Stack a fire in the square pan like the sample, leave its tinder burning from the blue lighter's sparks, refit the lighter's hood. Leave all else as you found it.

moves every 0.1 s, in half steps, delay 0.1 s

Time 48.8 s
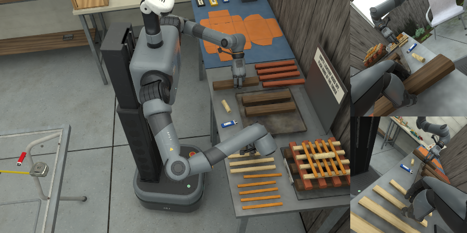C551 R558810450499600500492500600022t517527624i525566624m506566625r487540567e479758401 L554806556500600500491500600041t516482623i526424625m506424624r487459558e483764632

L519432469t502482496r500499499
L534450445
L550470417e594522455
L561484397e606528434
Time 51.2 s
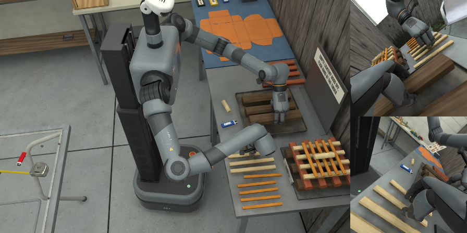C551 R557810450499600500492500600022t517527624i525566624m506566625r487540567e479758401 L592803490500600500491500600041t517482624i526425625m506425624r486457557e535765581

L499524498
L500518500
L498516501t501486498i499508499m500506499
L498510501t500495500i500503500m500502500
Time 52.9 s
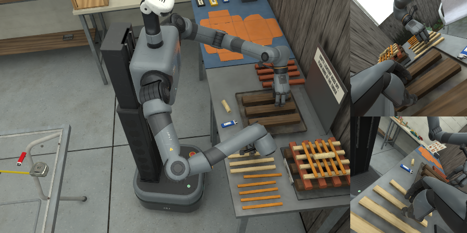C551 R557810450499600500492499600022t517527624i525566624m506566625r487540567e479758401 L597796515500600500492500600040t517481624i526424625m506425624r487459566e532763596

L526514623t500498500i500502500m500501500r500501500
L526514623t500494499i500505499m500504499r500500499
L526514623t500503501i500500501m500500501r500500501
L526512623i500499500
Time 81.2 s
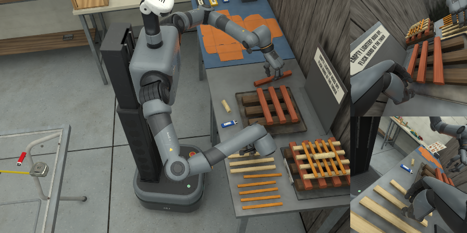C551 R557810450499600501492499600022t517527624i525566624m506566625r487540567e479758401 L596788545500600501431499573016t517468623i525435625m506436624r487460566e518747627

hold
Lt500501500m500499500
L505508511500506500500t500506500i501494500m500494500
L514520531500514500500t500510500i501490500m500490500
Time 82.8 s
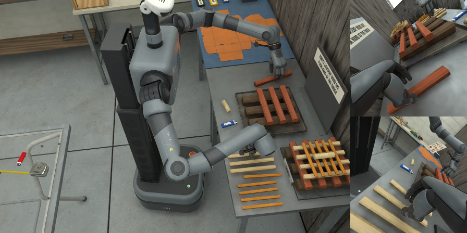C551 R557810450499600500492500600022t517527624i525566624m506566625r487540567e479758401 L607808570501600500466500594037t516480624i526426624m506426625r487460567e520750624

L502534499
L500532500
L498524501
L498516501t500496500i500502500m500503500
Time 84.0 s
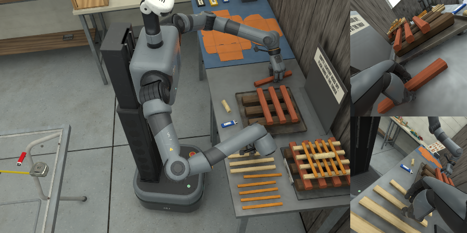C551 R557810450499600500492500600022t517527624i525566624m506566625r487540567e479758401 L607817570499600500467500594022t517473624i525434625m506434624r487459566e520753622

L500464500t501487497i499507498m500506498r500500497
L500444500r500500497
L497420493500496500500r500500497
L490408483500490500500r500500497
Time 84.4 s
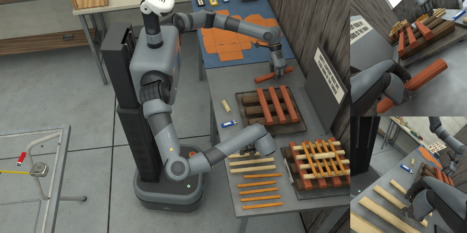C551 R557810450499600500492500600022t517527624i525566624m506566625r487540567e479758401 L607805569499600500465500594021t517472623i525435624m506435624r487460561e520749624

L476416463500478500500e483460530
L461436439500464500500r500499497
L447458419500450500500
L439474407499444503500
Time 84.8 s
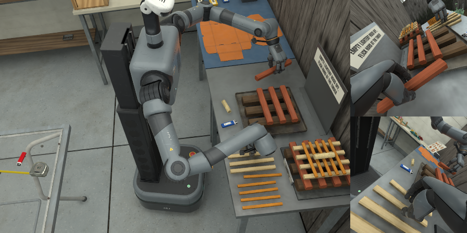C551 R557810450499600500492499600022t517527624i525566624m506566625r487540567e479758401 L600791557500600501443499582021t517472623i525435624m506435624r487459558e516742630

L438480399498440501500r500499499
L437484397498440501500
L440482398498440501500
L441480400499438498500
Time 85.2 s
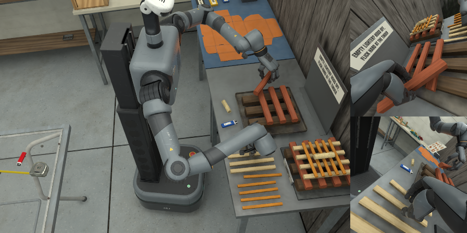C551 R557810450499600500492500600022t517527624i525566624m506566625r487540567e479758401 L586787536499600500414499550021t517472623i525435624m506435624r487458557e519750625

L440480398499438498500
L441484400500440500500
L443500405501442502500
L450518415501448502500
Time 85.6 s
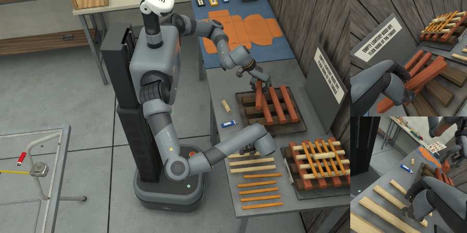C551 R557810450499600500492500600022t517527624i525566624m506566625r487540567e479758401 L575784517500600499401500513021t517472623i525435624m506435624r487458557e527759609

L466534445500468500500
L485542476500486500500
L497532497
hold
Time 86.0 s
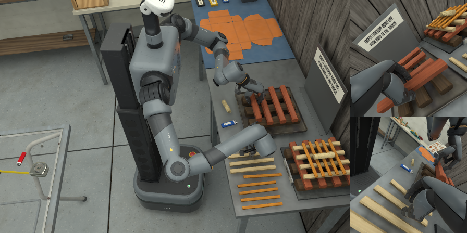C551 R557810450499600500492499600022t517527624i525566624m506566625r487540567e479758401 L569791507500600499400500492021t517472623i525435624m506435624r487458557e531767592

hold
hold
R499510498 L499506503499502498500
R500520500 L498514505
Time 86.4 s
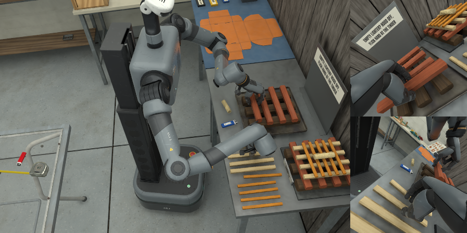C551 R557810450499600500492499600022t517527624i525566624m506566625r487540567e479759401 L569792507500600499400500493021t517472623i525435624m506435624r487458557e531767593

R501526502 L498522505
R500526500 L499522503
R499520498 L500520500t501489497r500499499
R500512500500502500500t500504500i500498500m500496500 L500518500
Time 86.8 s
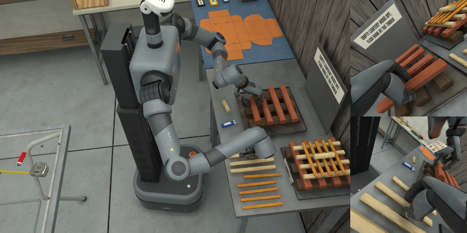C551 R557815450499600501492499600022t517527624i525566624m506566625r487540567e479760402 L569797508500600499400500493021t517472623i525435624m506435624r487458557e529768594

R500508500t500506500i500496500m500494500 L500518500
R500504500500500500500t500506500i500496500m500494500 L498516501t501491498i500505499m500504499
Rt500501499i500496500m500499499 L500510500t500497500i500502500m500501500
Rt500502499i500499500m500498499 L500506500t500501500i500499500m500499500
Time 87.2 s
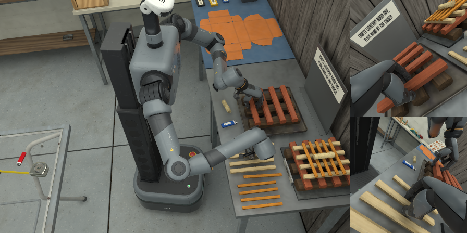C551 R558817450499600501493499600015t517531624i525563625m506562626r487540567e479761402 L568800508500600499400500493022t516473623i525435624m506435624r486457556e528769595

R500494500t500507498i500499499m500496498r500500499 L500500500t500501500i500499500m500499500
R500486500t501512497i500497499m500494498r500500497 L500494500t500501500i500498500m500498500
R500466500t501514496i500495498m500493497 L500472500t500502500i500497500m500497500
R501444502r500500497 L502448504t500503500i500497500e515484500
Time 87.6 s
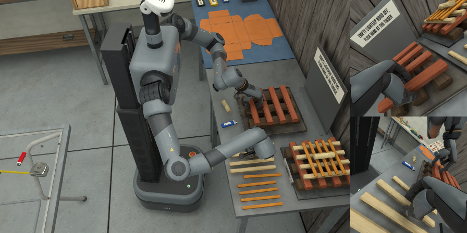C551 R558813450499600501493499600014t517532623i525563624m506562625r487540564e479760401 L569798508500600499400500493027t516475624i525432625m506432624r486457556e528769595

R502416508t501512497r500500497 L510438522500508500500t500502500e513472523
R507398519i500494499r500500497 L524442546500518500500m500499500r500502504
R516402545r500500497 L539456581500530500500i500499500m500499500r500501505
R527418573 L551470606502540499500t501498500i500501500m500500501r500502510
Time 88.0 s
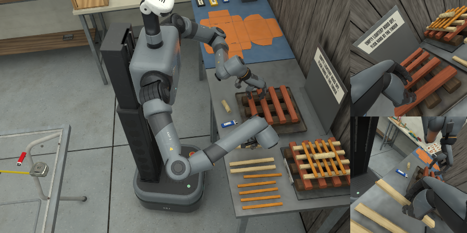C551 R559794454499600500493499600013t517532624i525563625m506562625r487540561e483754400 L573786517500600499400500506030t516477624i526430625m506430624r487458559e528762605

R539448599r500501497 L549476621502546499500m500501500r500501506
R546474613 L536476626500550500500r500501505e421418625
R546490620 L513474628500552500500t500499500e406398616
R544494619m500493498r500501499 L491472623501552497500e394380600
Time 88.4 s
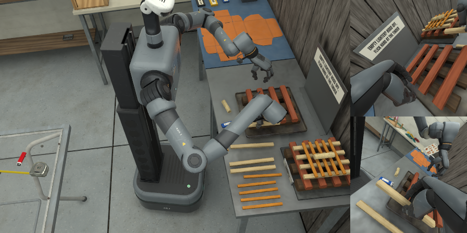C551 R567787474499600500492500600013t517532624i525563625m506562625r487541558e495755406 L581782540500600500407500537028t517475624i526431625m506431625r487460566e517751625

R539496610 L473474609501546497500
R537496600 L466478597502540499500
R536498592 L468482579500532500500
R535498585 L475488551501524502500e459336482
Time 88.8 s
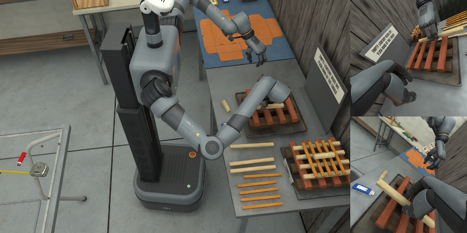C551 R577785500498600500492500600013t517532624i525563625m506562625r487542557e514756424 L575777565502600500426501567027t517475624i525431625m506431624r487460567e492714642

R533498582 L481492531501520502500e488326446
R538498588 L492492521e497364442
R541498598 L500494513e498438468
R534506588 Le499488494
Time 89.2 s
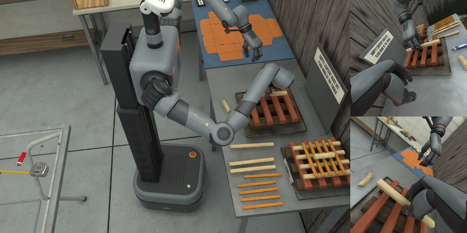C551 R585785519498600500493500600013t517532624i525563625m506562625r487542557e524753439 L573775569501600500432501573027t517475624i525431625m506431624r487460567e490687633

R521522559
R510524526
R503512503
R500502496502498499500
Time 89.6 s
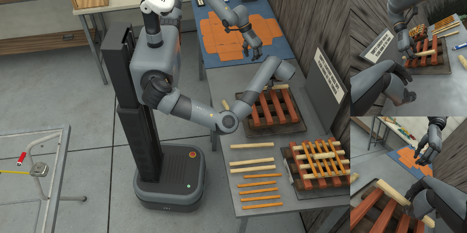C551 R588788527499600500493500600013t517532624i525563625m506562625r487542557e527753446 L573775570501600500432501573027t517475624i525431625m506431624r487460567e490687633

R499500498
hold
hold
R504508498500496500500
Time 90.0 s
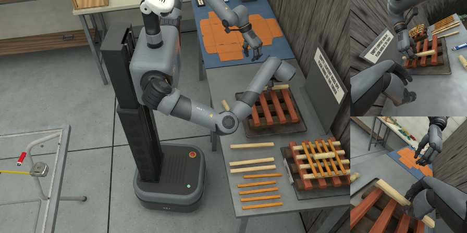C551 R588788527499600500492500600013t517532624i525563625m506562625r487542557e527753446 L573775570501600500432500573027t517475624i525431625m506431624r487460567e490687633

R505516496500492500500
R503518497
R501518497
R500516500
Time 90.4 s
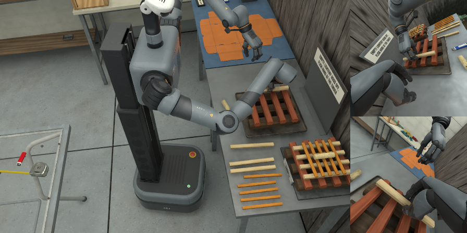C551 R589792526499600500488499599013t517532624i525563625m506562625r487542557e527753448 L573775570501600500432500573027t517475624i525431625m506431624r487460567e490687633

R500514500t500509498i500495499m500495498r500501499
R500510500t500503499i500498499m500498499r500500499
R499506498t500499500i500501500m500501500r500499500
Rt500499500i500502500m500502500r500499501
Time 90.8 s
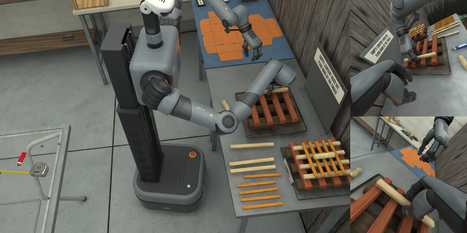C551 R589794526499600500488499599015t517531624i525563625m506562625r487542556e526754448 L573775570501600500432500573027t517475624i525431625m506431624r487460567e490687633

R500496500t500499500i500502500m500502500
R500472500t500498500i500503500m500502500
R498450492t500495500i500505500m500505500r500500501
R490456459t500496500i500503500r500499505
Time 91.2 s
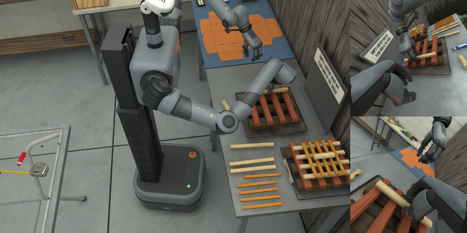C551 R589790526499600500488499599020t517529624i525566625m506565625r487542557e527753448 L573775570501600500432500573027t517475624i525431625m506431624r487460567e490687633

R480474423t500499500i500499500m500501500r500498506
R472494392i500498500r500499506e462510414
R469508376500502500500m500498499r500500504
R467514370r500500503
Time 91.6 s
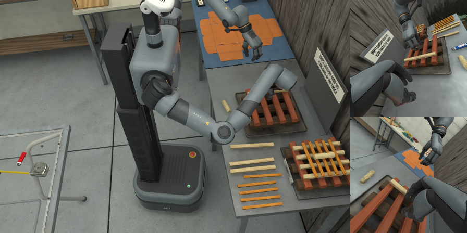C551 R584786509500600500488500599023t517527624i525566625m506567625r487540564e522754435 L573775570501600500432500573027t517475624i525431625m506431624r487460567e490687633

R467514372
R467514372
R467514372498502501500
R467514370
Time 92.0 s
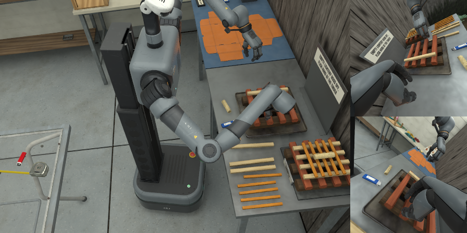C551 R577789481500600500490500599022t517527624i525566625m506566624r487540566e509756417 L573775570501600500432500573027t517475624i525431625m506431624r487460567e490687633

R467514370
R467514370
R467514372501502502500
R467514372e440476460
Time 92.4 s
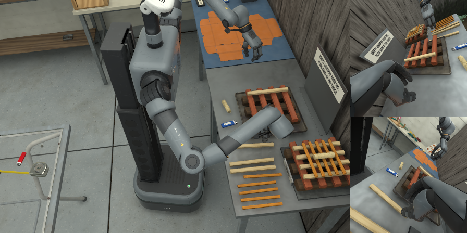C551 R569792450500600501491499600022t517527624i525566625m506566624r487540566e490753402 L573775570501600500432500573027t517475624i525431625m506431624r487460567e490687633

R468514374
R469518376498502501500
R470522388
R481532425
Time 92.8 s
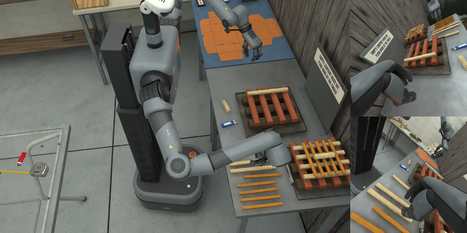C551 R563796426500600501492499600022t517527624i525566625m506566624r487540566e482750397 L573775570501600500432500573027t517475624i525431625m506431624r487460567e490687633

R492540464
R498530490
hold
R501500502
